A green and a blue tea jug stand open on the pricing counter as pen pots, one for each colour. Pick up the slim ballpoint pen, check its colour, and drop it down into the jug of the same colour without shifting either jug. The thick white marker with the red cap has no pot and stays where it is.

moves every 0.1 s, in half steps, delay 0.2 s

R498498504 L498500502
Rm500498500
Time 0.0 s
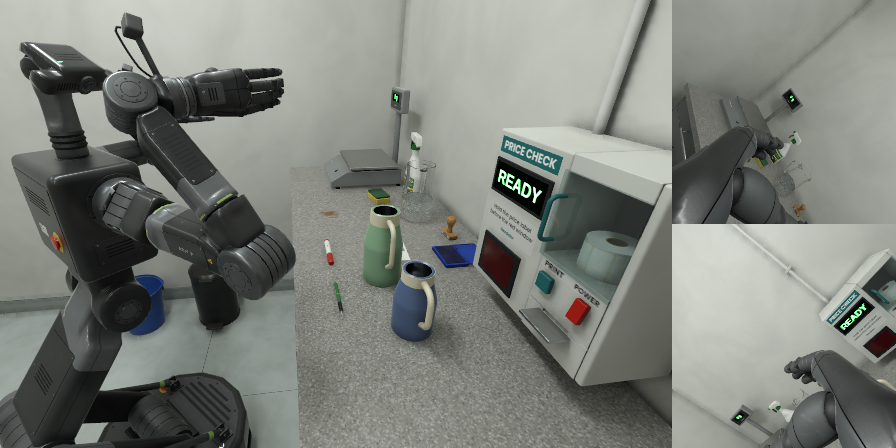C527 R456510427520495598598497480096t515488623i521606624m504606625r487607622l472604602e466575366 L403534508597504476476495403096t515512623i521394624m504394625r487393622l472396602e331577555

Ri498500500m500481499r500489501l500498501
R500498502i496500500m500456485r500458494l502476507 L500498504
Ri495500500m502446462r502437467l506446496
Rm502461457r503451448l507440468
Ri498500500m502484471l505464455
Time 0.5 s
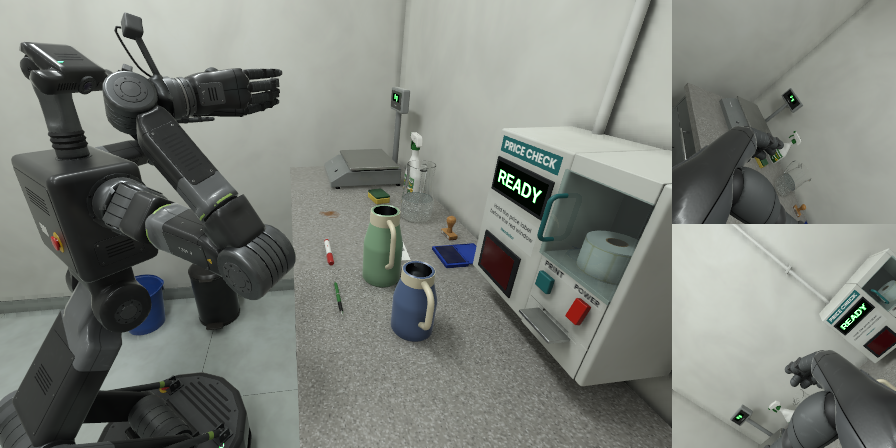C527 R457510427520495598598497480085t515488623i518605624m504570616r487575619l473587608e466575366 L403534508597504476476495403096t515512623i521394624m504394625r487393622l472396602e331577555

Rl501490466
Rm500499494l500501485
Ri500499500m500500495r500501495
R502500506494500498500t500506501i500494501l500501497
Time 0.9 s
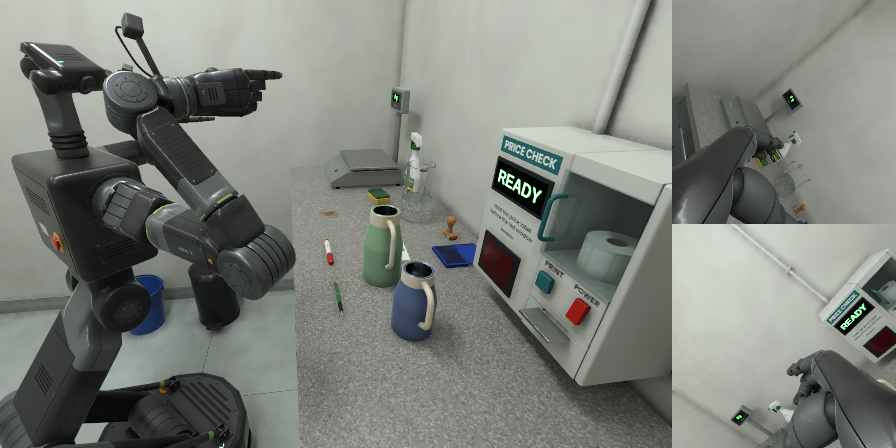C527 R457510427520495598598497480072t515488623i515605624m506544579r490539571l479538564e466575366 L403534508597504476476495403096t515512623i521394624m504394625r487393622l472396602e331577555

R507502510486502495500t500511501i500489501
R515504517475504490500t500512501i500486498
R521506521467506488500t500511499i500486492
R525510524463508486500t500511493i500487484
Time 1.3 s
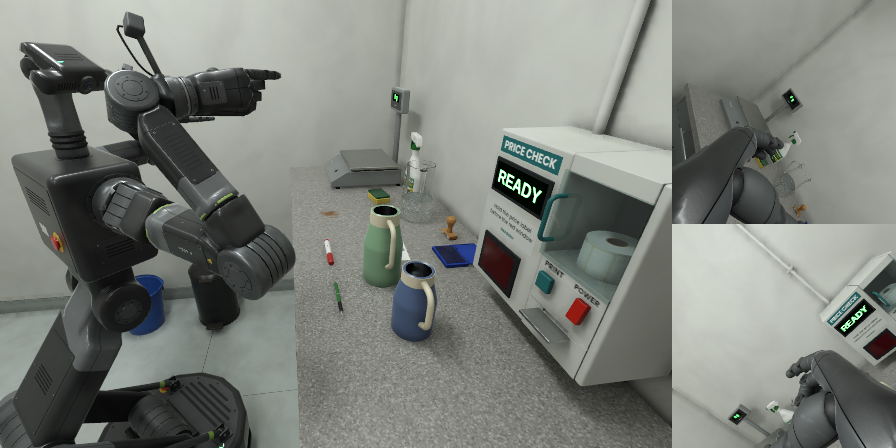C527 R457510427520498598598494480062t515494624i515598625m506544574r490540566l478539560e466575366 L403534508597504476476495403096t515512623i521394624m504394625r487393622l472396602e331577555

R525512525463508486500t500513485i500489486
R526512528463510488500t500510485i501490492
R527512526463510488500t501508489i501497497
R527514526463510488500i501497499
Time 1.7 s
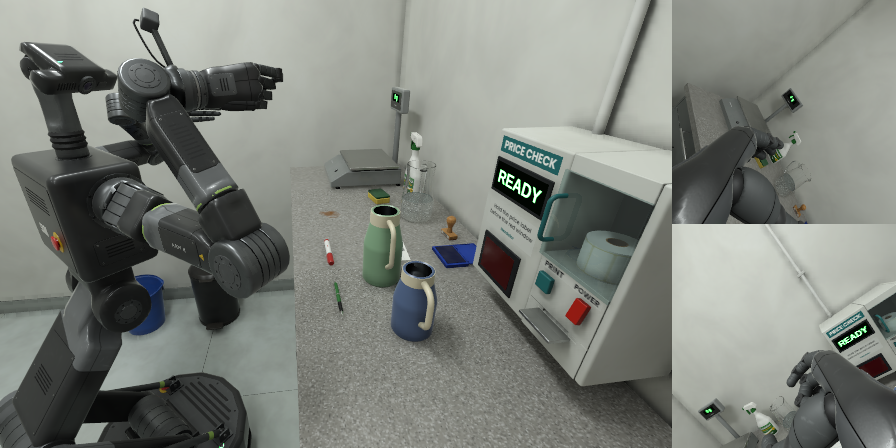C527 R463514432526522594595478479033t516513614i516577609m506544574r490540566l478539559e463570361 L403534508597504476476495403096t515512623i521394624m504394625r487393622l472396602e331577555

R529516526461510490500i500498500
R529518526461512490500i500499500
R526520528463512490500t500506499i501495499m500500499r500500499l501500499
R528522528463512490500t500502500i500499500m501500500r499500500l501500500
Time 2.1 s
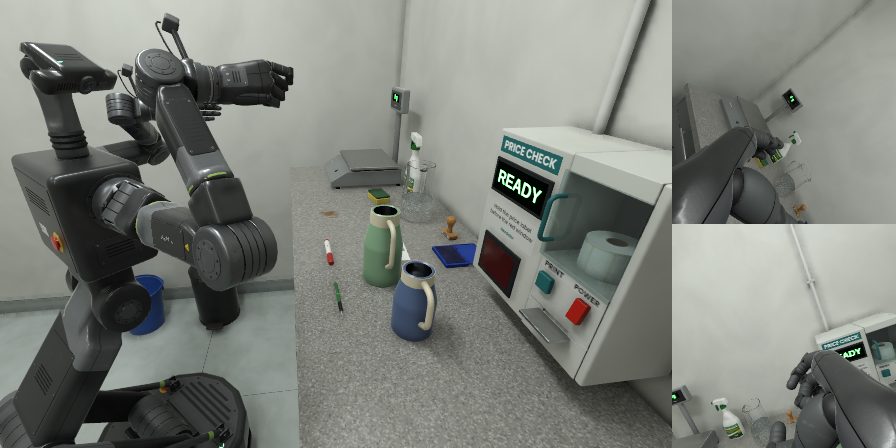C527 R469518436535544583591465479025t517519606i517573608m506544574r490540566l478539559e459562357 L403534508597504476476495403096t515512623i521394624m504394625r487393622l472396602e331577555

R530524528462512492500t500503499i500496499m500500499r500500499
R531526526462514492500t501508498i501492497m500500497r500500497l500500498
R531530524462514492500t500500501i500502501m500500501r500500501l500500501
R531534524462514494500m500500502r500500501l500500501
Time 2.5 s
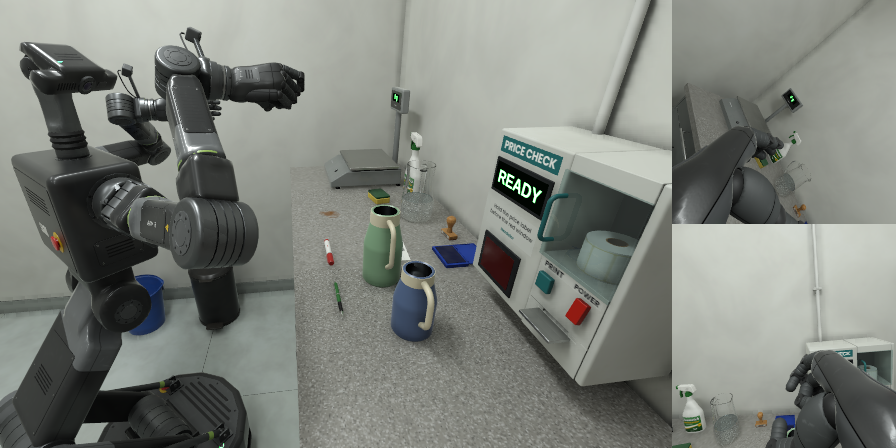C527 R476524441545560566587454482019t517523606i517569607m506544573r490540565l479539559e454551354 L403534508597504476476495403096t515512623i521394624m504394625r487393622l472396602e331577555

R531536522462514494500
R531540522462516494500t500498500
R531544520462516496500
R531548518464516498500
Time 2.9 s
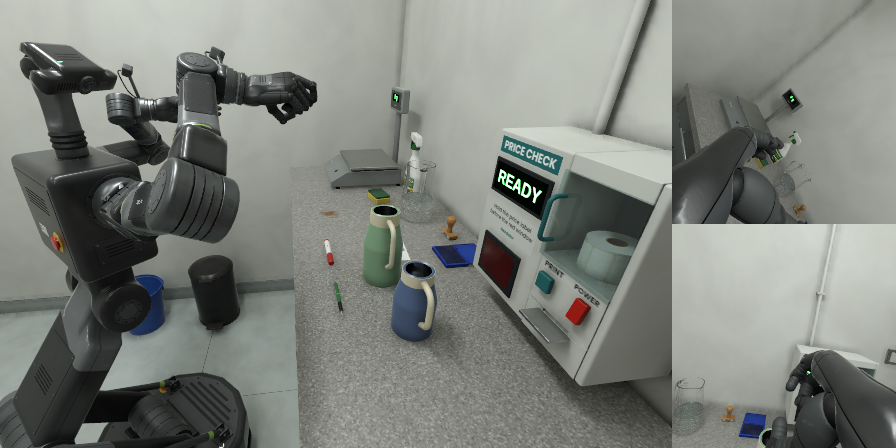C527 R482531444554572543583446487020t517523607i517572608m506544574r490540566l479539560e449539356 L403534508597504476476495403096t515512623i521394624m504394625r487393622l472396602e331577555

R531552514462516498500e496448538
R529556510464518498500e502452542
R528562506464518500500
R526566502464518502500
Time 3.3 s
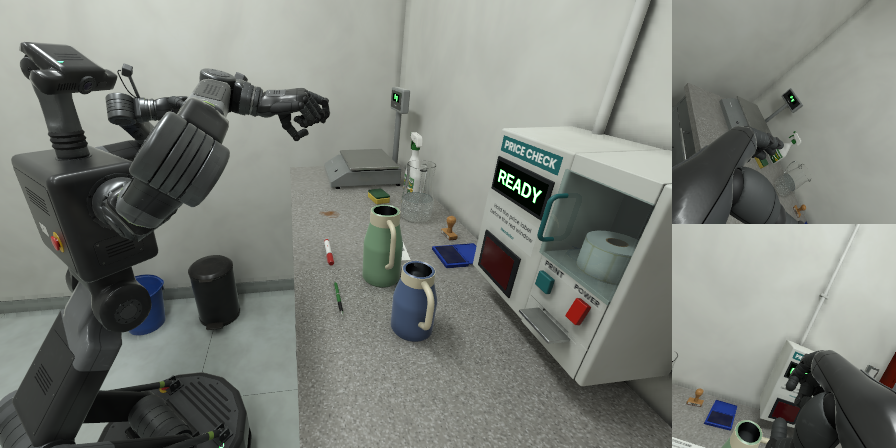C527 R489542446559579516580441493021t517522606i517572608m506544575r490540566l479539560e448528363 L403534508597504476476495403096t515512623i521394624m504394625r487393622l472396602e331577555

R524570499462518504500
R522574493464518504500
R519582489464518506500
R517586483465518510500e524488564
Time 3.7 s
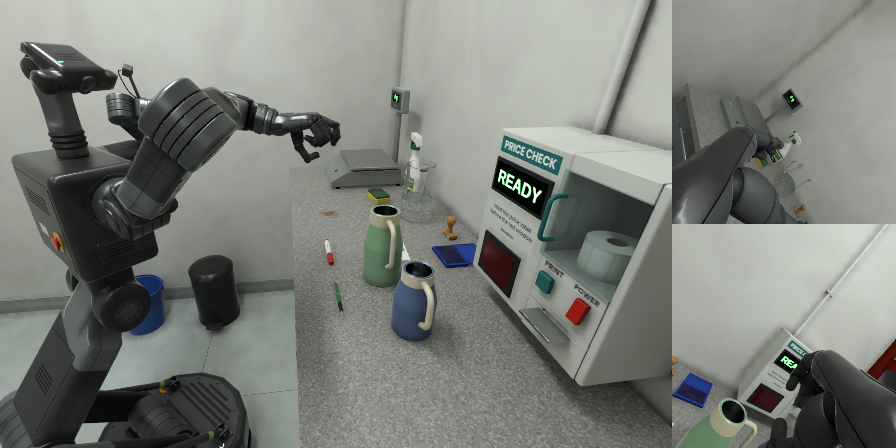C527 R495556445559580488580441497021t517522606i517572608m506544575r490540566l479539560e449519374 L404534508597504476476495403096t515512623i521394624m504394625r487393622l472396602e331576555

R515592479465518512500e530498564
R512596471467518516500e535508558
R510600467467516518500e535514554
R506604462469514522500e535522546
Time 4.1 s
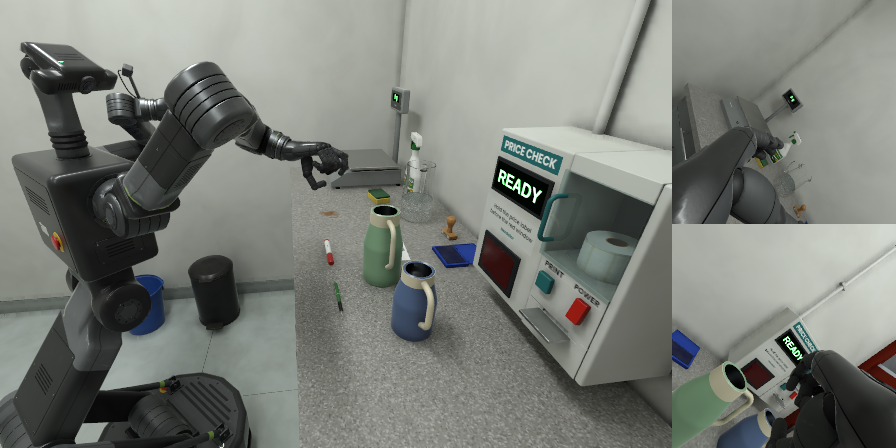C527 R498574440551577462584446501021t517522606i517572608m506544575r490540566l479539560e454518387 L404534509597504476476495403096t515512623i521394624m504394625r487393622l472396602e331576555

R502606460471512524500e536532538
R498606458474508529500
R496608458476504531500
R494608460480500533500
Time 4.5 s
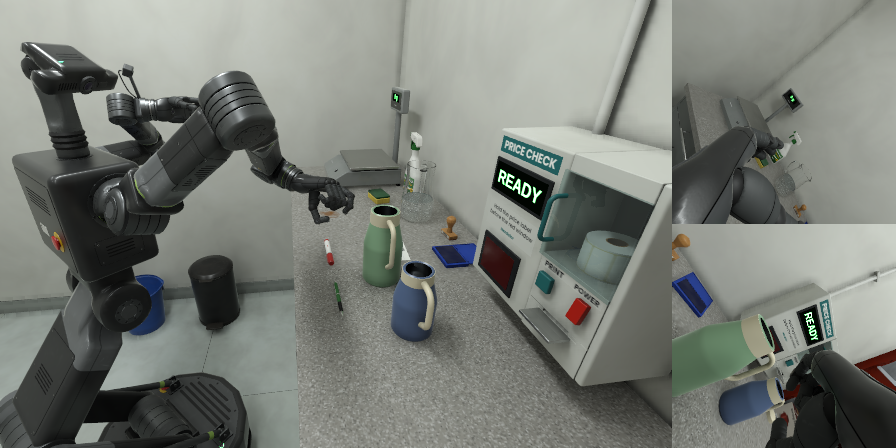C527 R499595431535573441591459503021t517522606i517572608m506544575r490540566l479539560e461524395 L404534509597504476476495403096t515512623i521394624m504394625r487393622l472396602e331577555

R492608459482496533500
R492606463484494533500
R494598470488492531500
R493578480492492526500e522542497
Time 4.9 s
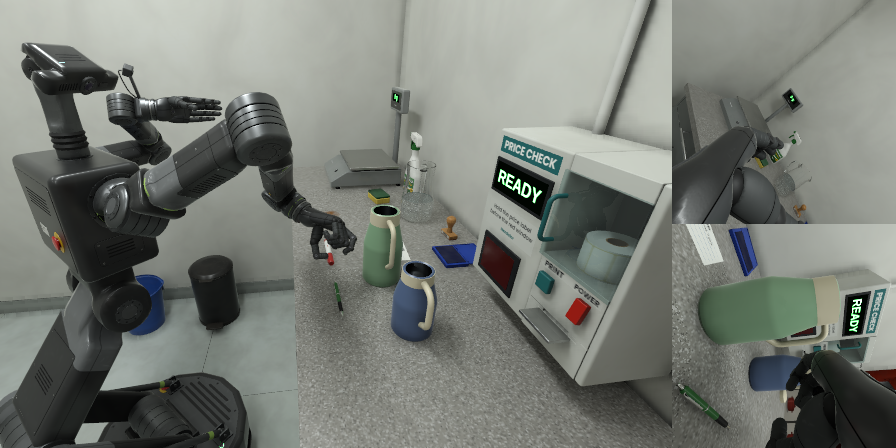C527 R498617422519570431598482508021t517522606i517572608m506544575r490540566l479539560e467533398 L404534509597504476476495403096t515512623i521394624m504394625r487393622l472396602e331576555

R495558488495492520500
R496534494497494512500
R498516498
hold
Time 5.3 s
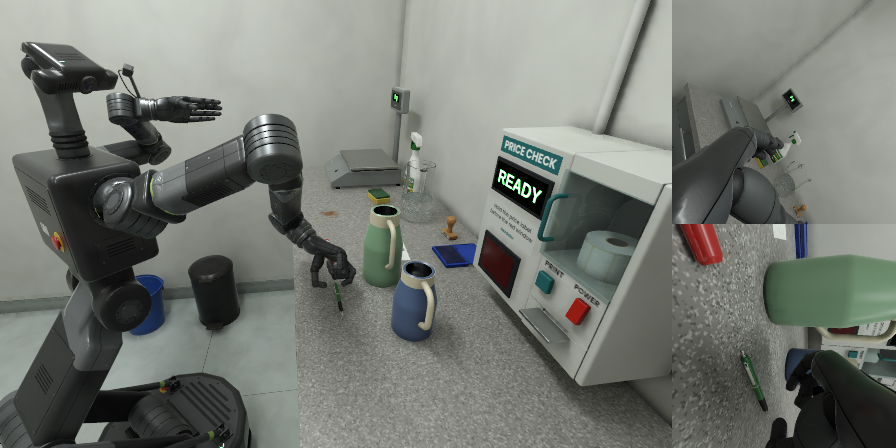C527 R497631418511568427599498513021t517522606i517572608m506544575r490540566l479539560e470538398 L404534509597504476476495403096t515512623i521394624m504394625r487393622l472396602e331576555

hold
hold
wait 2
R496494500
R496494502
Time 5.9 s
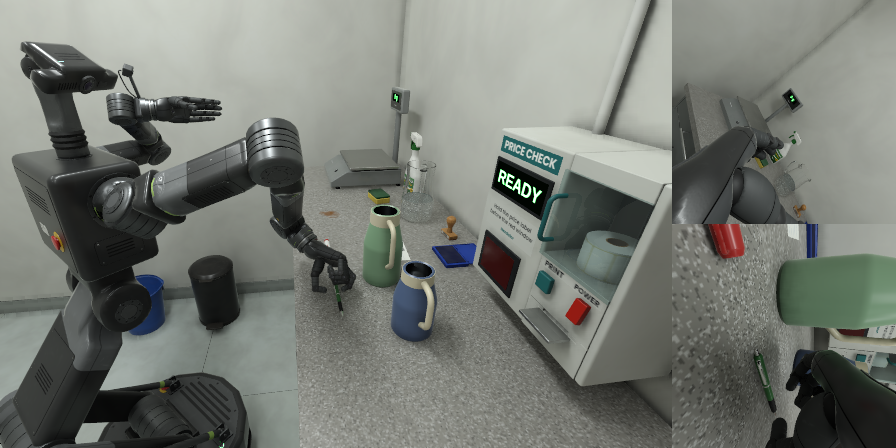C527 R497633418511568427599500515021t517522606i517572608m506544575r490540566l479539560e471540399 L404534509597504476476495403096t515512623i521394624m504394625r487393622l472396602e331577555

hold
hold
hold
R498498500
R502502500
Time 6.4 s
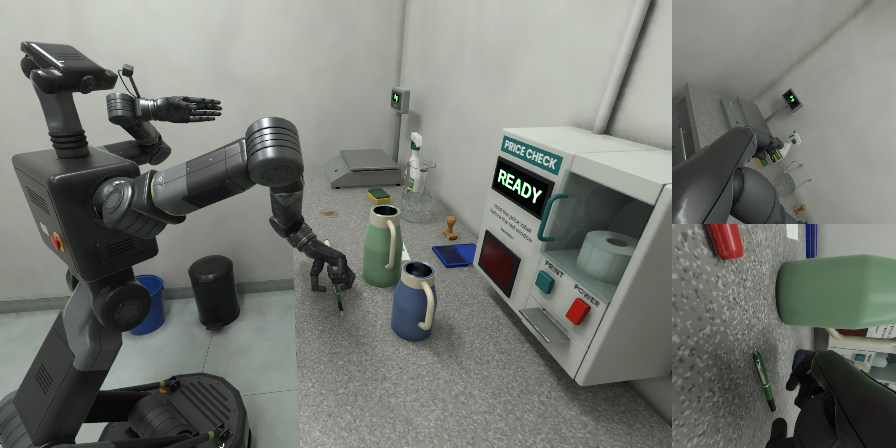C527 R497633418511568427599500515021t517522606i517572608m506544575r490540566l479539560e471539398 L404534509597504476476495403096t515512623i521394624m504394625r487393622l472396602e331577555

R504504500
R506506500
R506506502502500500500
R508506502
R508506502
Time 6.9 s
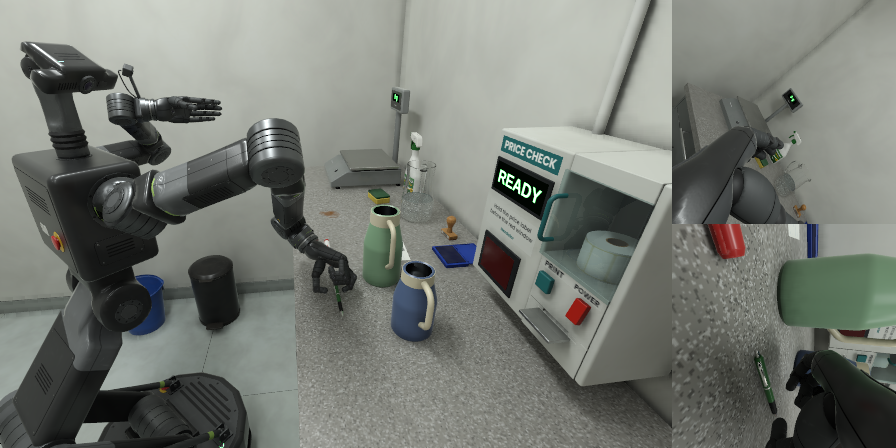C527 R498634418511568427599500514021t517522606i517572608m506544575r490540566l479539560e471540399 L404534509597504476476495403096t515512623i521394624m504394625r487393622l472396602e331577555

R506506500
R504506500
R502508500
R500510502
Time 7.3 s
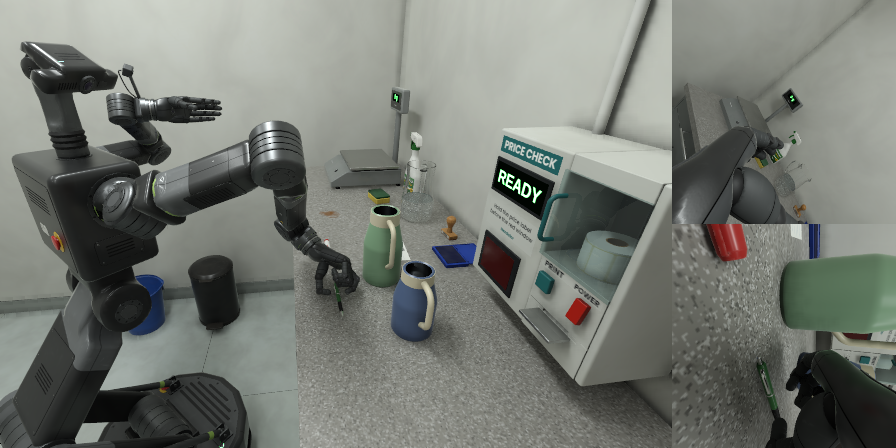C527 R500636419510568428599500514021t517522606i517572608m506544575r490540566l479539560e472541400 L404534509597504476476495403096t515512623i521394624m504394625r487393622l472396602e331577555

R500510502
R500510500
R500510500
R498510500
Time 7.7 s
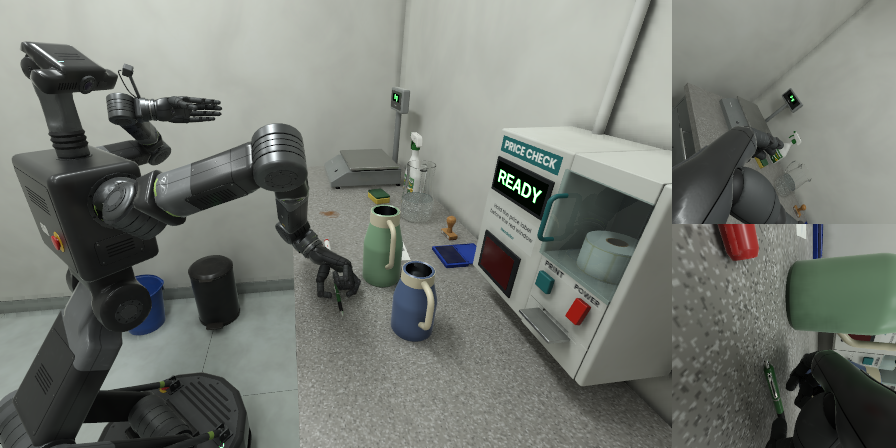C527 R501638419510568428599500514021t517522606i517572608m506544575r490540566l479539560e473543401 L404534509597504476476495403096t515512623i521394624m504394625r487393622l472396602e331577555

R500508502
R498496500
R498496500
hold
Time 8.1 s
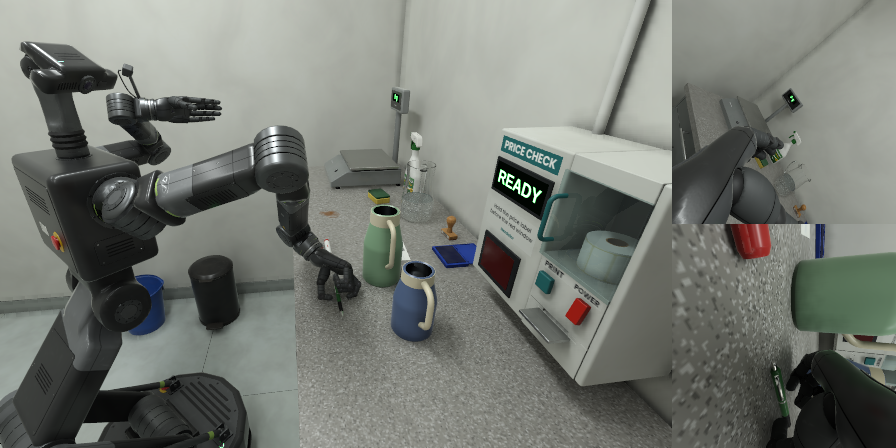C527 R501640419511568428599500514021t516522606i517572608m506544575r490540566l479539560e473543402 L403534509597504476476495403096t515512623i521394624m504394625r487393622l472396602e331577555

hold
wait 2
Rt500503500i500496500
Rt501505500i501495500
Ri501495500
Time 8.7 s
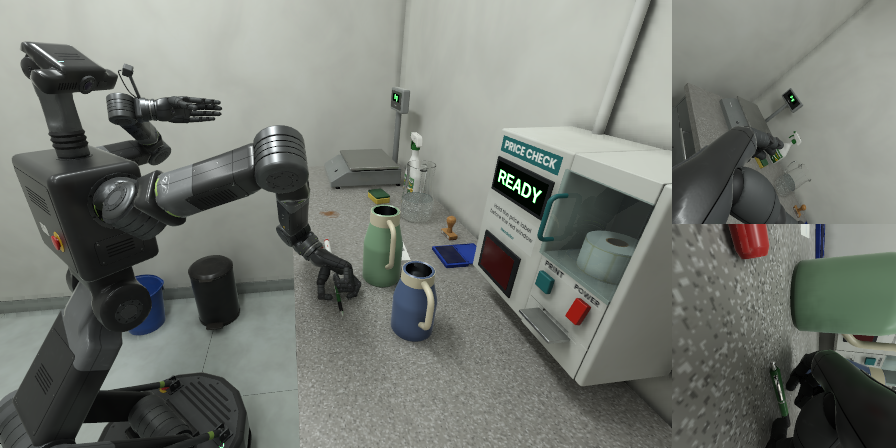C527 R501640419510568428599500514021t517522606i517572608m506544575r490540566l479539560e473543401 L404534509597504476476495403096t515512623i521394624m504394625r487393622l472396602e331577555

Ri501495500
Ri500495500
Rt500502500i500495500
Rt500503500i500495500
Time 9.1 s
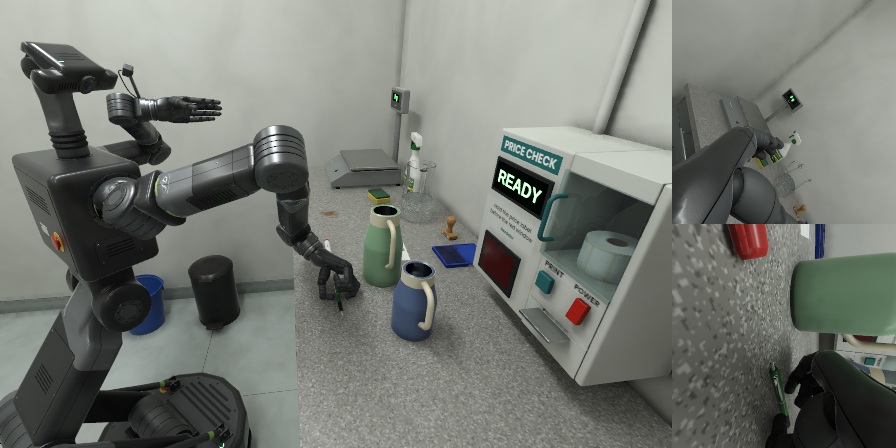C527 R501640419510568428599500514013t517527606i518566608m506544575r490540566l479539560e473543402 L404534509597504476476495403096t515512623i521394624m504394625r487393622l472396602e331577555

Rt500504500i501495500
R498500500t500504500i501495500
Rt500503500i501495500
Rt500503500i500495500
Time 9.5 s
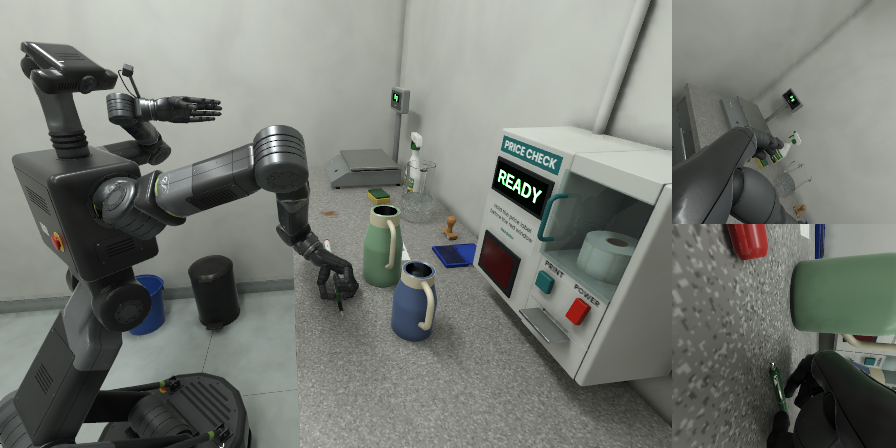C527 R501640419510568428599500514008t517530606i518561608m506544574r490540566l479539560e473543401 L404534509597504476476495403096t515512623i521394624m504394625r487393622l472396602e331577555

Rt500503500i500494500
Rt500503500i501495500
Ri500497499
Rt501502498i501496497m500500499l500500499
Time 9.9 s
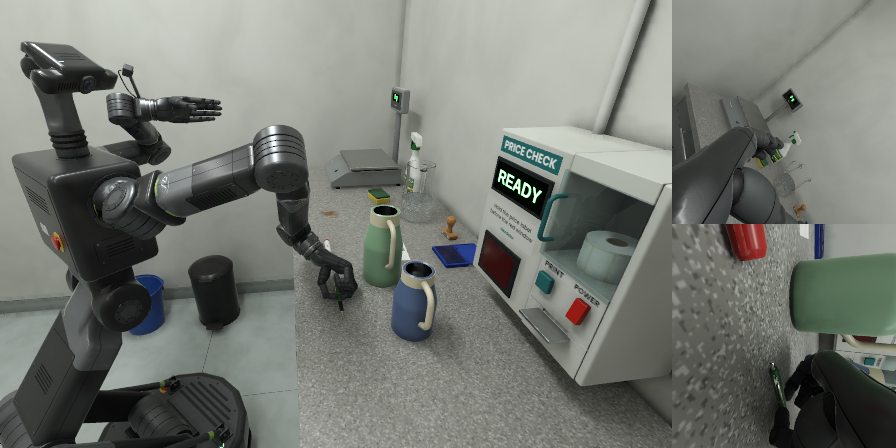C527 R501639419511569428599500514001t517534607i518556609m506544574r490540566l479539560e473543402 L404534509597504476476495403096t515512623i521394624m504394625r487393622l472396602e331577555

Rt501505496i501493495m500500497r500500497l500500497
Rt501508495i502491494l501500497
Ri502492495m500500497r500500497
Rt501509496i502491495m500500497r500500497l501501498
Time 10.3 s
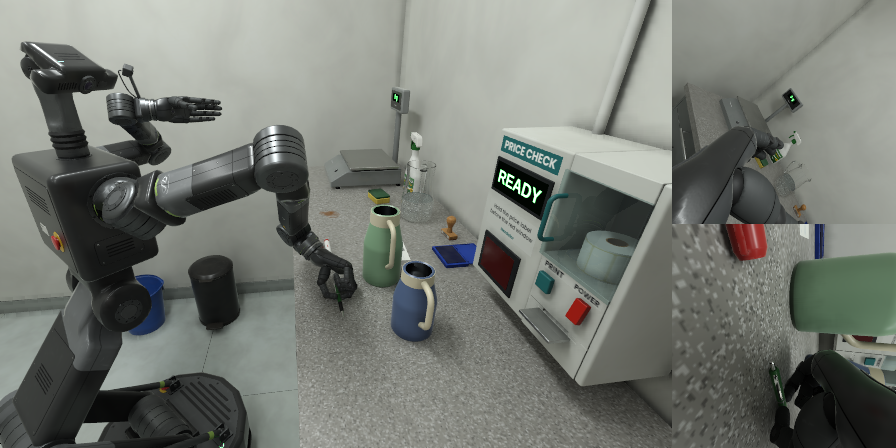C527 R501640419511569428599500514000t518535606i519555607m506544572r490540564l478539558e473543401 L404534509597504476476495403096t515512623i521394624m504394625r487393622l472396602e331577555

R496500500m500500497l501500498
Rm500500497r500500497l500500498
Ri501490495m500500497r500500497l500500498
R496486500500500496500
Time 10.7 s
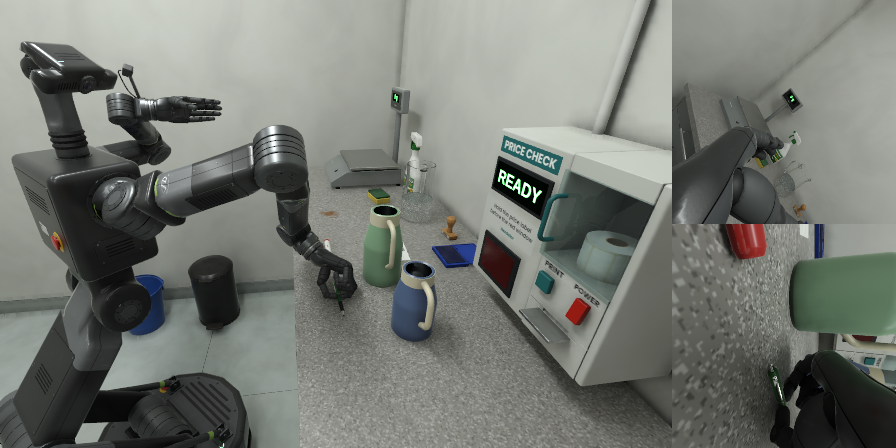C527 R501639419511569428599500514000t518535606i520555608m506544569r490540561l479540555e473543401 L404534509597504476476495403096t515512623i521394624m504394625r487393622l472396602e331576555

R496464500502502492500m500500497r500501498l500501498
R496436500505504480500t501508496i501492495m500500497
R496416502510508471500t501505498i501495497r500501498l500501498
R496408502512508463500t501504498i501496498m500501498r500501499l500501499
